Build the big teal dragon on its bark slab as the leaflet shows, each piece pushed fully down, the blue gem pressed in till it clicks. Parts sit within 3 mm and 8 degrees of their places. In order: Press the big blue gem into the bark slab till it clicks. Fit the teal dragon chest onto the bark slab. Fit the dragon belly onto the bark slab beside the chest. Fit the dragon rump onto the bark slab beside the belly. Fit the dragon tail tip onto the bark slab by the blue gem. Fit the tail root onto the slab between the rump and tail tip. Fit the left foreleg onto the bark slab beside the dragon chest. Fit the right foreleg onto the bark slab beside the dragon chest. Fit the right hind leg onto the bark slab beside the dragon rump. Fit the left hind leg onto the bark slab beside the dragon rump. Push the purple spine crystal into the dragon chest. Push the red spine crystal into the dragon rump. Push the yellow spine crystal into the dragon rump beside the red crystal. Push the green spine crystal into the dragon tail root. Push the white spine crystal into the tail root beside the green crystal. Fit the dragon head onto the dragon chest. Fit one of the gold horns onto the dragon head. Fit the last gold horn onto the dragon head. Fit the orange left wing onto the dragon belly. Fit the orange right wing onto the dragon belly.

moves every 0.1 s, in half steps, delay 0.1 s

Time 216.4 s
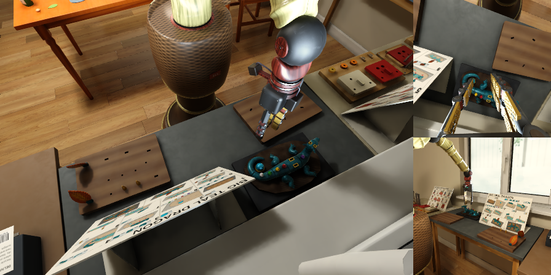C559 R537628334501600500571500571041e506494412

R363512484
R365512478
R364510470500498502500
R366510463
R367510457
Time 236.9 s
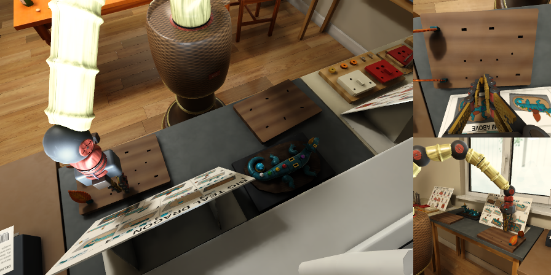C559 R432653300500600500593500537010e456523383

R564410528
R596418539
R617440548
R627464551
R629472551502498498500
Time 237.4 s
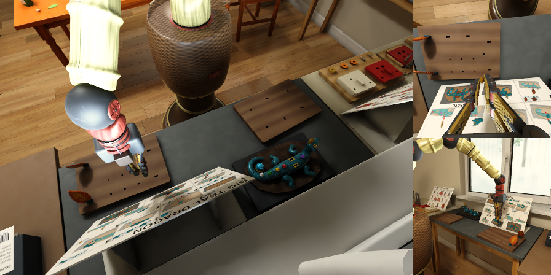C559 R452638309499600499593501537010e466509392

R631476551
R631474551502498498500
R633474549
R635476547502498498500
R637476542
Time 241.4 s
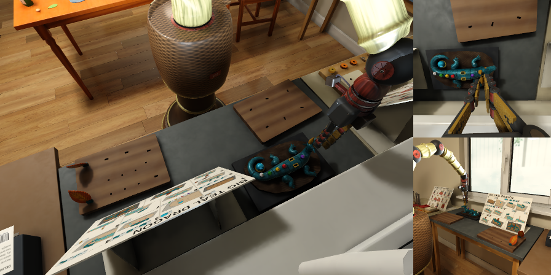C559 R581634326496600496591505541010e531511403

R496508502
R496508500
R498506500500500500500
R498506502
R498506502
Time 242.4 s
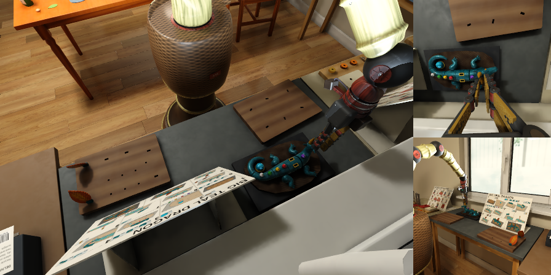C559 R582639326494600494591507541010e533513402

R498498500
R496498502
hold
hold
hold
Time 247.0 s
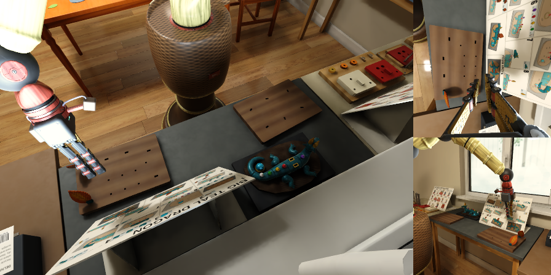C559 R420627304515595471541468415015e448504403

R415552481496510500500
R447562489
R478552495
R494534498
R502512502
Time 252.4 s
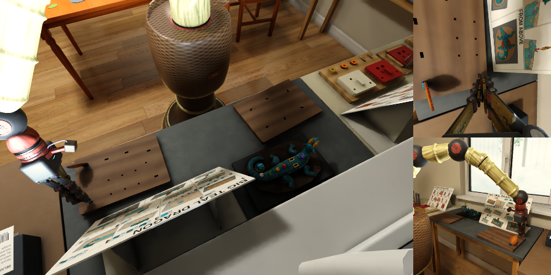C559 R402653293520592467532462413002e434529390

R567462524
R600466536
R623472543
R629478547502498500500
R631482547502498500500
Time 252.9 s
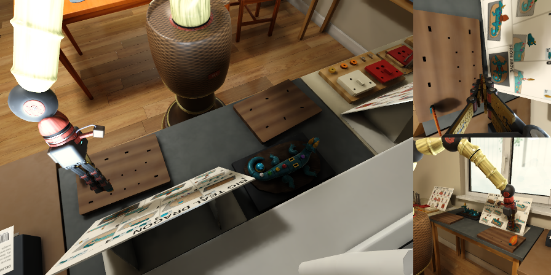C559 R427646301519592466532462413002e448513397

R631484547502498500500
R631484547500498500500
R629482547500496500500
R629482547502496502500
R631482547
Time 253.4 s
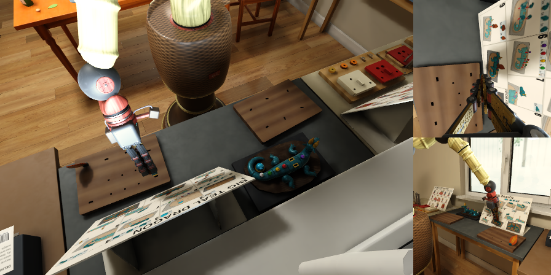C559 R457643312518592466534462414002e462504403

R633482545502498502500
R631482545
R630482541500496500500
R632484539500496500500
R634482533500496502500
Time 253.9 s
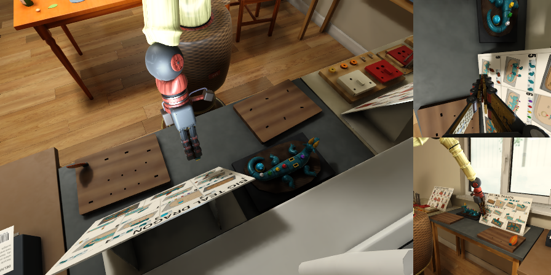C559 R490640322516593467536464414002e479495411

R634482529
R635482522502498500500
R635484518502498500500
R637484506
R638484498500498500500
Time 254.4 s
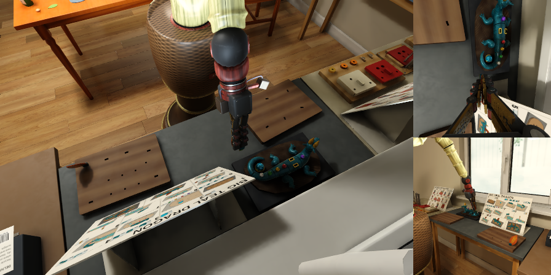C559 R524636328515594468538465414002e496490413

R638486488
R631490481500498498500
R613500480500498498500
R589510483
R554518491
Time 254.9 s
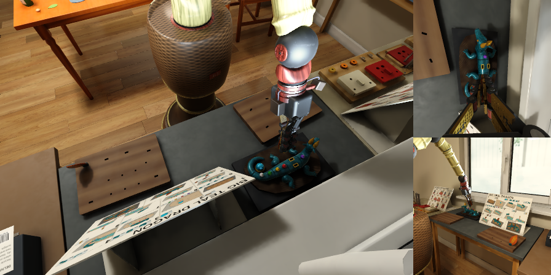C559 R557635324514594469540466415002e513493410

R522520497
R502512500
hold
hold
hold
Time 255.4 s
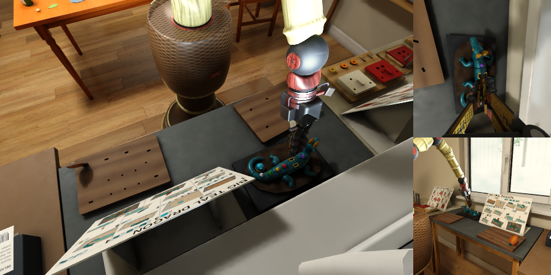C559 R562639323515594469539465415002e517497408

hold
hold
hold
R496498500
R494498500
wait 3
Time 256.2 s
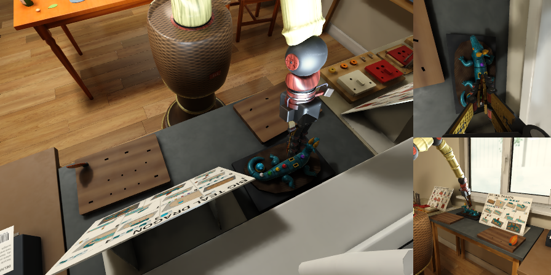C559 R561639323515594469539465415002e517497408

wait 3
R498498500
R498498498
R500502498
R500504500
R498508502
R498508500
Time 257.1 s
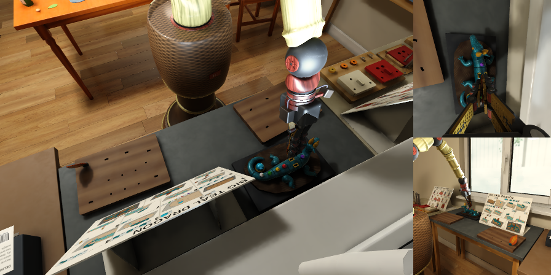C559 R562640322515594469539465415002e517498407

R498508500
R498506500
R498506502
R498508502
R498510502
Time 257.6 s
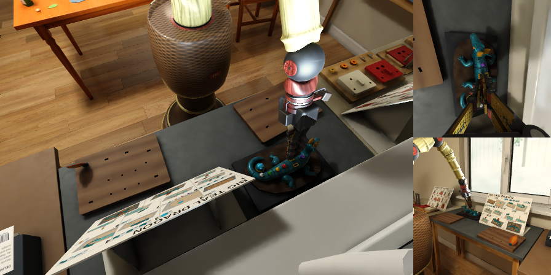C559 R561643322515594469539465415002e518500405

R500508500
R498506500
R498508502
R498512504
R498516504
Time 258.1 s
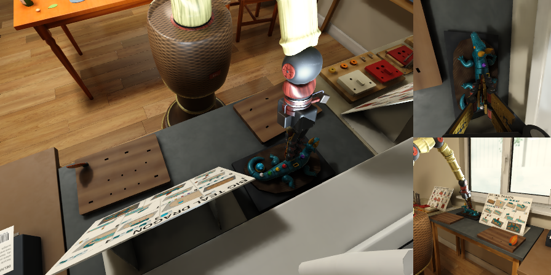C559 R561645322516594468539465415002e518501405

R498498502
hold
R500498500
hold
hold
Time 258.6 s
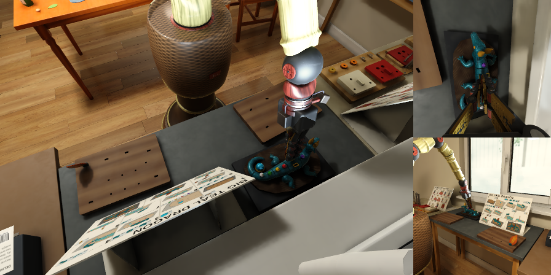C559 R561645322515594469539465415002e518501405

hold
R498498504500500500510
R498498504500500500505
hold
hold
hold
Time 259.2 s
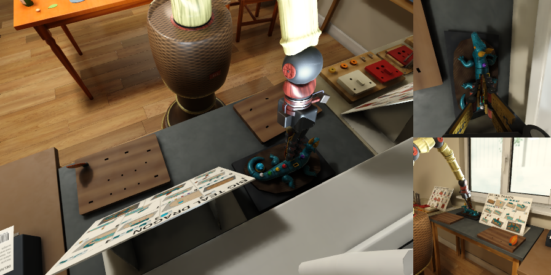C559 R561645322515594469540465415010e518501405

R498496500
hold
hold
R498490504
R495474510
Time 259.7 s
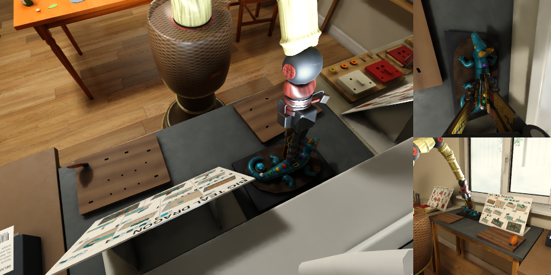C559 R561645322515594469540465415011e518501405

R489444519
R484410529
R466392532500500500504
R436398530
R403422517504502502500
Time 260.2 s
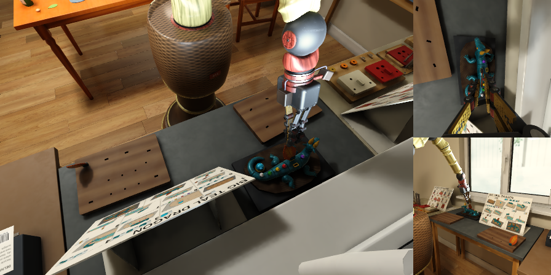C559 R557627328515593468539464415011e513490415

R378456503508502504500
R365482492512502505500
R361500488512500505500
R361504486512500507500
R359506488515502509500
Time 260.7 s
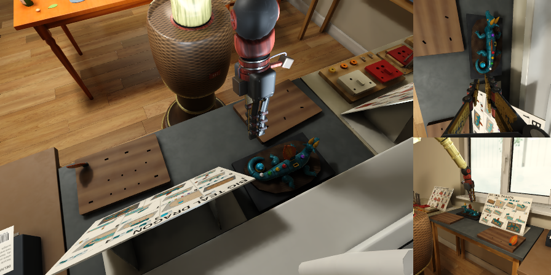C559 R526620328513596475540471413015e498483421

R361506486517502509500
R361508486521502511500
R361508488521502513500
R361506488523502513500
R361506488523502513500
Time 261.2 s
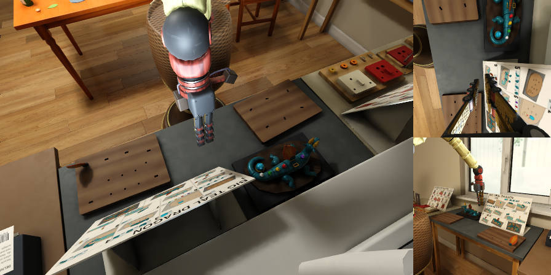C559 R491622324506599490540489409015e486486413

R361506488525504513500
R363508490525504515500
R363504488525502515500
R363506488523502513500
R361506488521502511500
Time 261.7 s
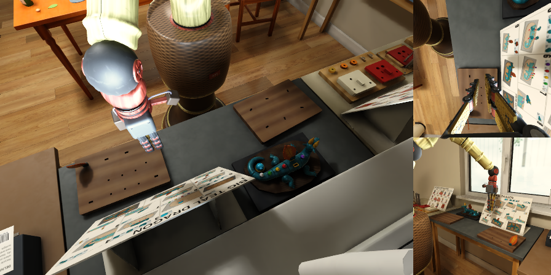C559 R454624320496599513538514409015e470497398

R361506490519502511500
R361506490517500509500
R363506488515500509500
R363508488512500507500
R367514487510500507500
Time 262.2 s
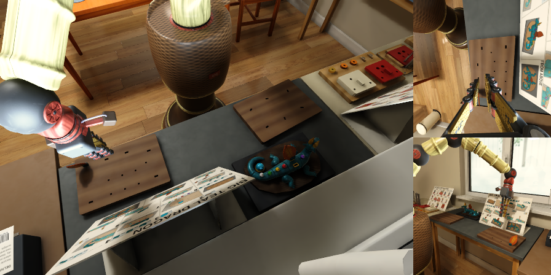C559 R419626316491596527536529411015e455511387

R371528489508500508500
R389546492506500506500
R420562494
R454562499
R480548501
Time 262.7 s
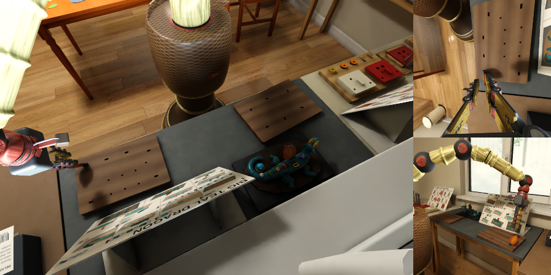C559 R395638314489594532535534413015e442529380

R494526502
R500510502
hold
hold
hold
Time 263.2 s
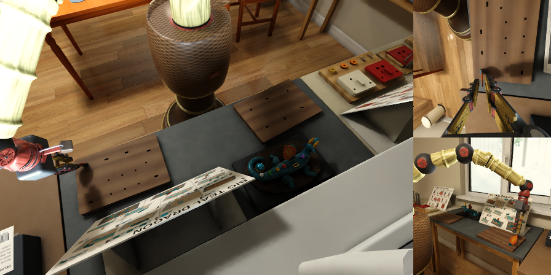C559 R394642313488594532535534413015e441531379

hold
hold
R502494504
R504494506
hold
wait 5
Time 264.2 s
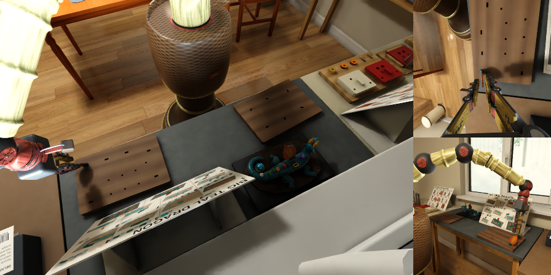C559 R395642314488594532535534413015e442531379

R498504502504500502500
R498514504508500504500
R497534512508500502500
R493548520
R491554527
R493550524
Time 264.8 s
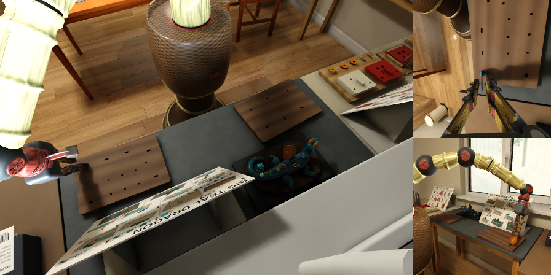C559 R394648315487592536534538414015e441537377

R495538520
R497526514
R498510508
hold
hold
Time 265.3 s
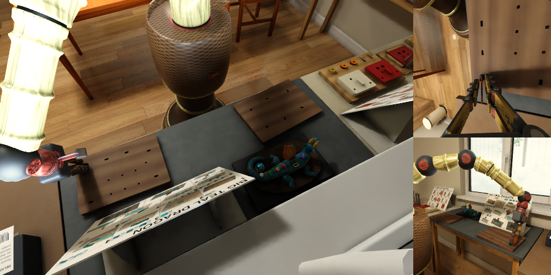C559 R392658319487592536534538414015e439540377

R500494504500500500485
R500496504
hold
hold
R500496502
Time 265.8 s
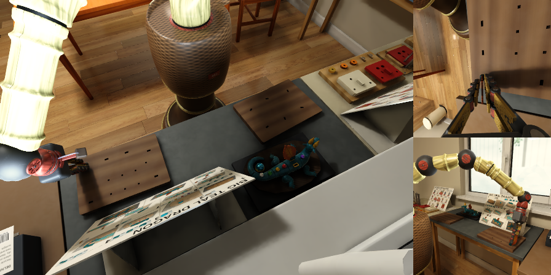C559 R392658319487592536534538414009e439540377

hold
hold
hold
hold
R500490502
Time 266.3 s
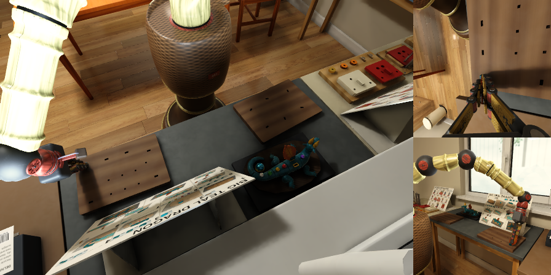C559 R392658319487592536534538414002e439540377

R500484502
R500474502
R500472504
R500480504
R502492504
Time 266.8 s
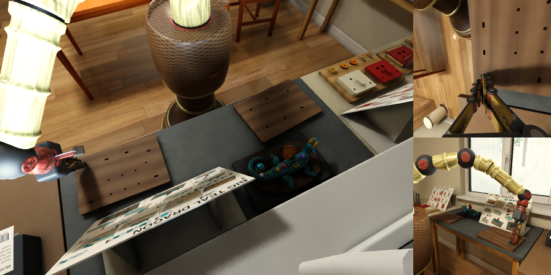C559 R392654319487592536534538414002e440537378

hold
hold
hold
R500474504
R504450504
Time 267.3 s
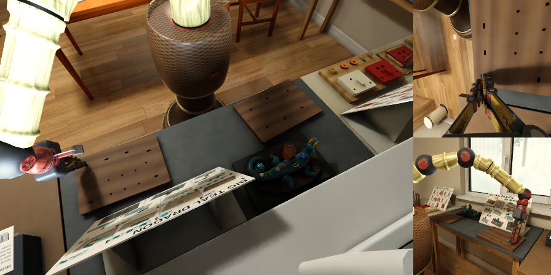C559 R392654319487592536534538414002e440537378

R516412505
R535388512
R563384517
R593400523500500500500
R618434529
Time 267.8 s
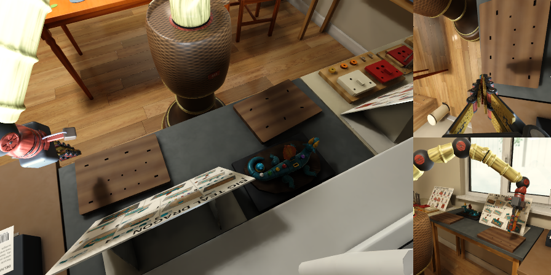C559 R399633321486593535535537414002e445521383

R632458533
R638480536502500498500
R640482534
R640484536
R640482536500500498500
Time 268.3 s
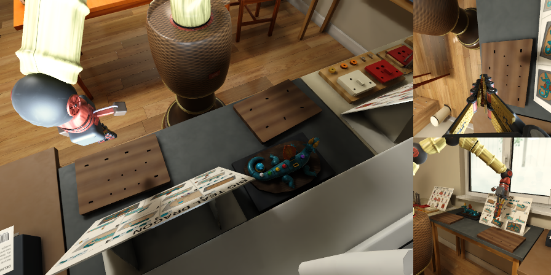C559 R431623328485593535535538414002e463504392

R640484536500498498500
R640484534
R640486532500500496500
R642484528498500496500
R641484522
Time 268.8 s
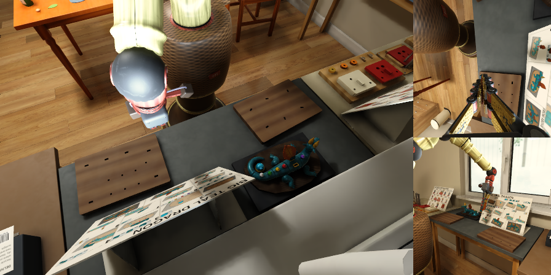C559 R466620336485593534536537414002e480496399

R643484518500498498500
R645486508500498498500
R644486500
R644486490
R641488482498500496500
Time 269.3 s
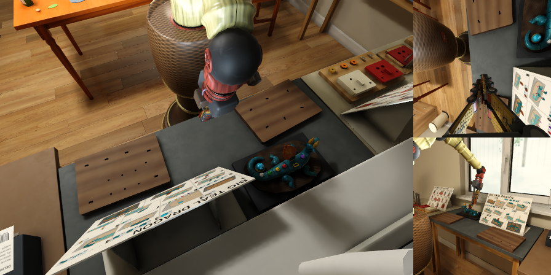C559 R502617339485593532538536415002e496494403

R638488468
R636490456
R631490443500500498500
R629494435
R624504431498498498500
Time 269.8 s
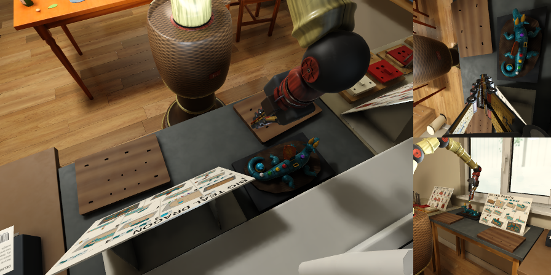C559 R536614330486594532538535415002e512503396

R616522433
R599558444
R578592458
R547606475
R523596489
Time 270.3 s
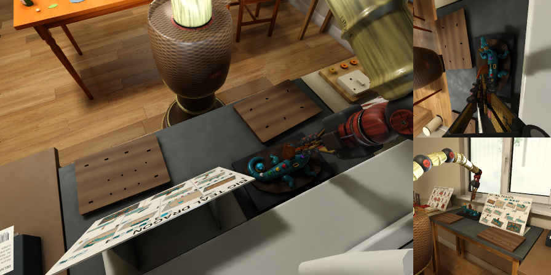C559 R564627313485594532539535415002e529533381

R506570498
R498544500
R498518500
hold
R498500502
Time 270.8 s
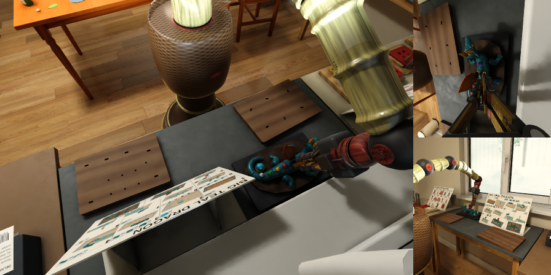C559 R566640312486594531539534415002e530538379

hold
hold
hold
hold
R496498502
hold
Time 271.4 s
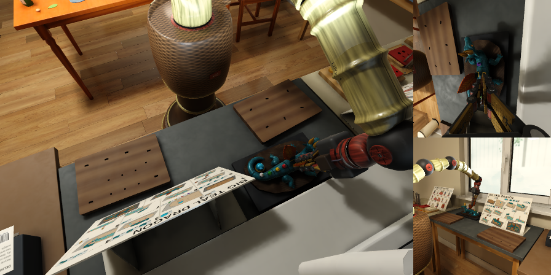C559 R566640312486594531539534415002e530538379

hold
hold
R498496502
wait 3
R498498506
R498502506
R498504506
R498506504
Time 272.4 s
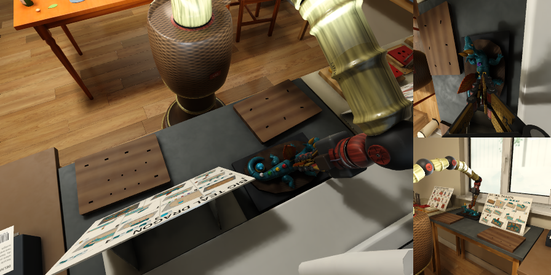C559 R566641312486594531539534415002e530538379

R498508502
R498508502
R498506502
R498506502
R498508502
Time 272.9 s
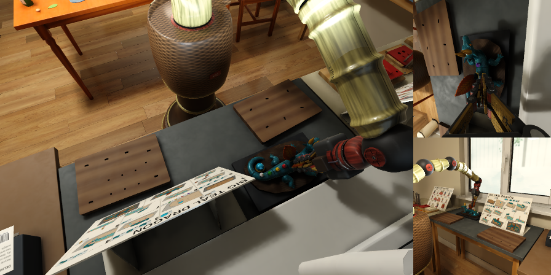C559 R566643312486594531539534415002e530539379

R498508502
R498506502
R498508502
R498512502
R498498502
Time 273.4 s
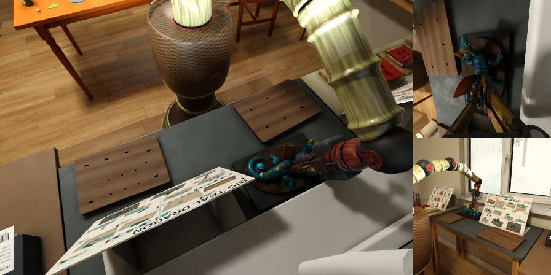C559 R566645312486594531539534415002e531541378

hold
hold
hold
hold
hold
